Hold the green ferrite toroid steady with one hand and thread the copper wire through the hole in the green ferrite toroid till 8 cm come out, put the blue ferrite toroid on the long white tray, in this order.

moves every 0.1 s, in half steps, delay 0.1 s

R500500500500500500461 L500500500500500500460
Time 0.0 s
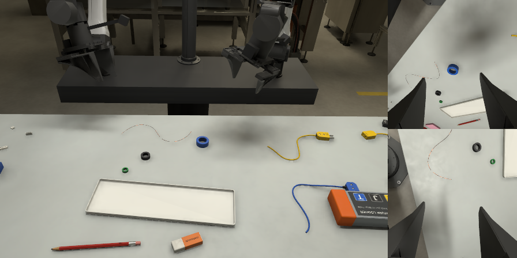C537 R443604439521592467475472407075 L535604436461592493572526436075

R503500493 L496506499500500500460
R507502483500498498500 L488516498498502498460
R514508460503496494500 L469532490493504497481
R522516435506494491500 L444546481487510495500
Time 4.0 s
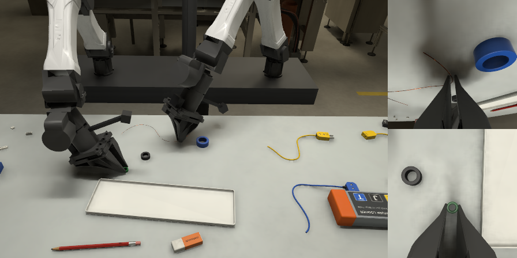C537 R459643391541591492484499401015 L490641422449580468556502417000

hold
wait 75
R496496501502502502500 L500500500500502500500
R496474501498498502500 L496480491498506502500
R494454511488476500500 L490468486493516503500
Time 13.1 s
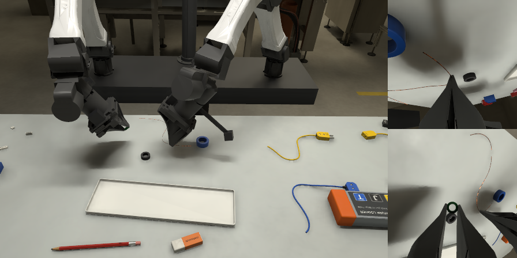C537 R457631422556582507577445531015 L485636411433574498483482403000

R502506564433398475500 L497508493498514500500
R507512560432400473500 L499506496
R510518555432404473500
R513522547438414474500
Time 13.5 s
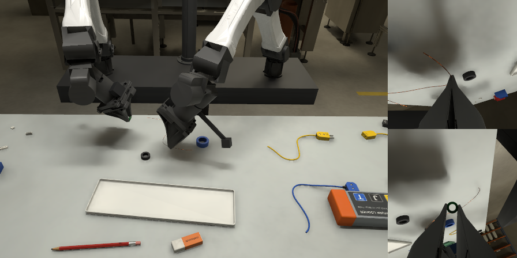C537 R456633436563577514515471594015 L485636409433574504472479406000

R515522539447430478500
R513524527468458486500
R510522520489482494500
R508512510
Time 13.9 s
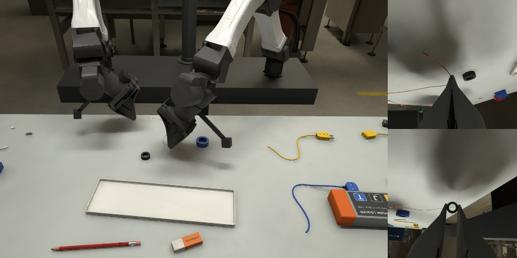C537 R458639442565574518474500596015 L485636409433574504472479406000

hold
R505506507
hold
hold
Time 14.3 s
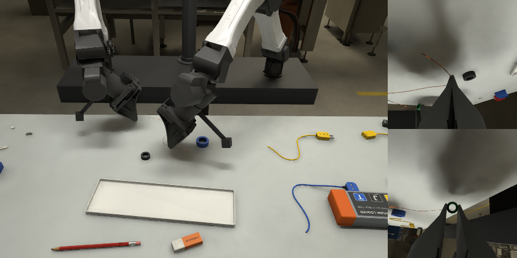C537 R459639443565574518473501596015 L485636409433574504472479406000

hold
hold
hold
hold
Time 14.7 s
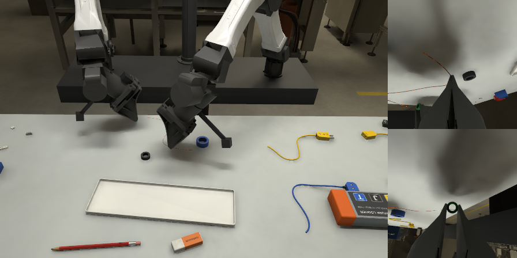C537 R459639443565574518473501596015 L485636409433574504472479406000

hold
hold
hold
hold
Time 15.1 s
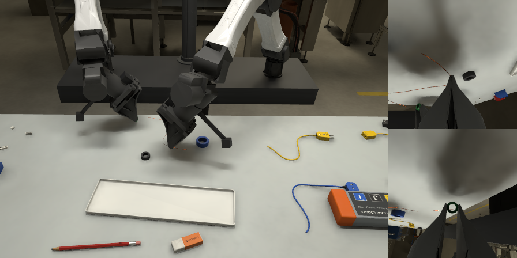C537 R459639443565574518473501596015 L485636409433574504472479406000

hold
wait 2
L498506500500500500500
L494506499498500500500
L491506492498498500500
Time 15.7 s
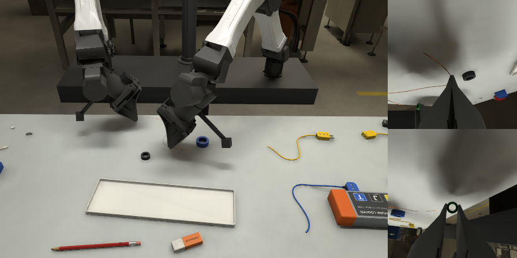C537 R459639443565574518473501596015 L484636409432574503472478407000

L486508489
L474504487500500502500
L468500486499502506500
L473500491499502506500
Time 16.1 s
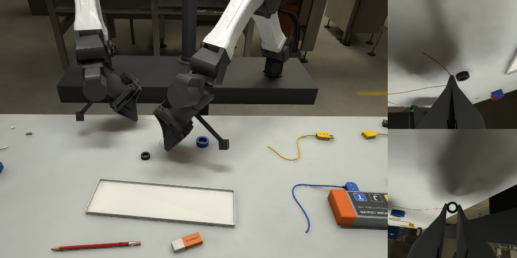C537 R459639443565574518473501596015 L481636406431573502473476407000

L480502496499500506500
hold
L494508501
hold
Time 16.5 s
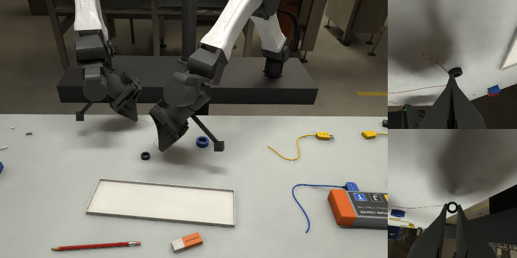C537 R459639443565574518473501596015 L479635405429571500473474407000

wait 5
L497508506
L495506507502500500500
L493502507500500500500
L490498508500500502500
L491500506500498502500
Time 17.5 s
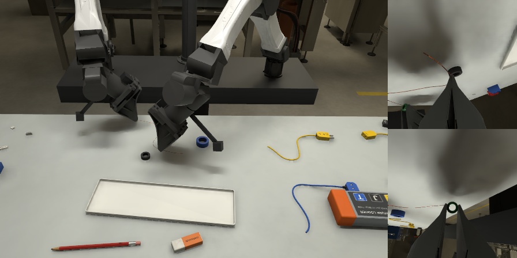C537 R459639443565574518473501596015 L477634406429570500474474407000

L489502506500496500500
L483500503504490499500
L483498503511482498500
L497490507510468500500
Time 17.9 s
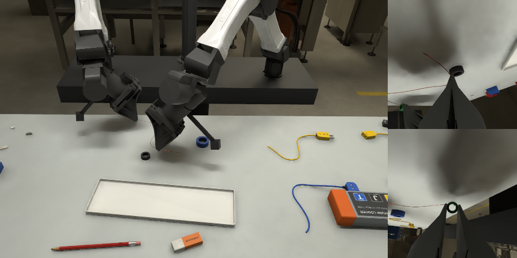C537 R459639443565574518473501596015 L476635407429571498480477405000

L515486517508452501500
L531486532508444501500
L534484537508442501500
L530484536506444501500
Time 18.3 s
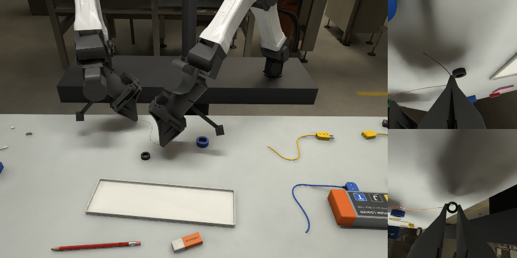C537 R459639443565574518473501596015 L480635411433572482509484402000

L525484539504444503500
L522488545502444502500
L521492549502444502500
L519498552504446501500
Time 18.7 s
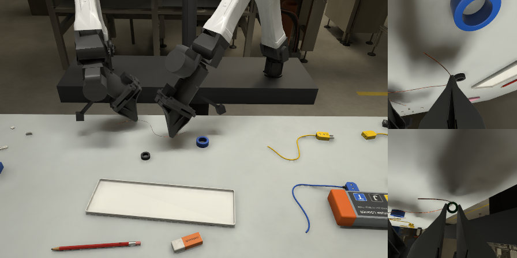C537 R459639443565574518473501596015 L486634421447574458550487415000

L514498556504448499500
L503490551502450500500
L494484544500456502500
L494492531500468500500
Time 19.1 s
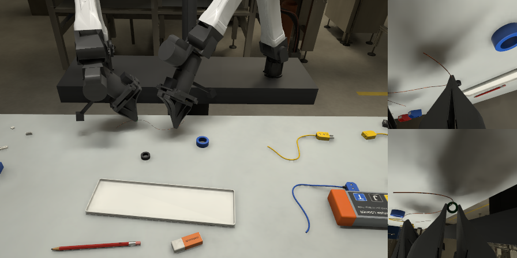C537 R459639443565574518473501596015 L487634430464575444576489436000

L500504522501480496500
L498502510
hold
hold
